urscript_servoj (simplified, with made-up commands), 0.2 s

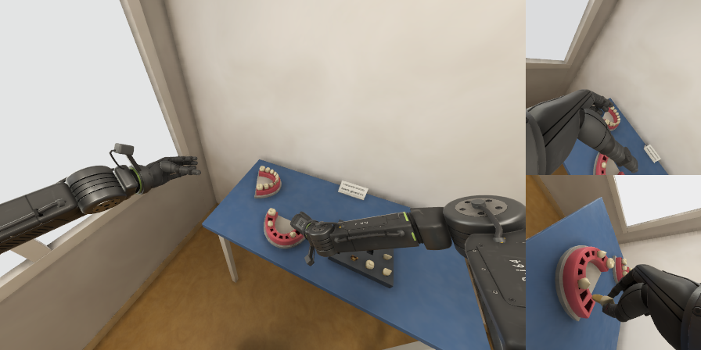R joints 80 35 -125 105 5 -49 58, 528 -120 128, 44 -34 -83, 62 79 1, 2, tips 13 29 105, 14 49 105, 6 38 53, -9 36 47, -18 35 43. L joints 42 82 -45 131 49 -29 132, 505 208 430, 37 -89 -26, -85 -44 29, 81, tips 13 10 103, 18 -89 104, 3 -89 105, -11 -90 102, -24 -88 86. Torso joints 912. Base. Camera 137 6 739, 74 4 -67, 6 -100 0
right: servoj([1.4001, 0.6102, -2.1768, 1.8312, 0.0886, -0.8555, 1.0122])
right: rq_move(249)
right: set_thumb([0.013, 0.029, 0.105])
right: set_index([0.014, 0.049, 0.105])
right: set_middle([0.006, 0.038, 0.053])
right: set_ring([-0.009, 0.036, 0.047])
right: set_little([-0.018, 0.035, 0.043])
left: servoj([0.7247, 1.4367, -0.7851, 2.2805, 0.8637, -0.5033, 2.3016])
left: rq_move(0)
left: set_thumb([0.013, 0.010, 0.103])
left: set_index([0.018, -0.089, 0.104])
left: set_middle([0.003, -0.089, 0.105])
left: set_ring([-0.011, -0.090, 0.102])
left: set_little([-0.024, -0.088, 0.086])
set_torso([0.912])
set_base([0.000, 0.000, 0.0000])

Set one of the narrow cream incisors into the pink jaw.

right: servoj([1.4129, 0.5935, -2.1782, 1.7742, 0.0584, -0.6413, 0.9067])
right: rq_move(255)
right: set_thumb([0.014, 0.038, 0.102])
right: set_index([0.015, 0.040, 0.102])
left: servoj([0.7255, 1.4367, -0.7850, 2.2803, 0.8652, -0.5037, 2.3007])
set_base([0.000, 0.000, 0.0001])
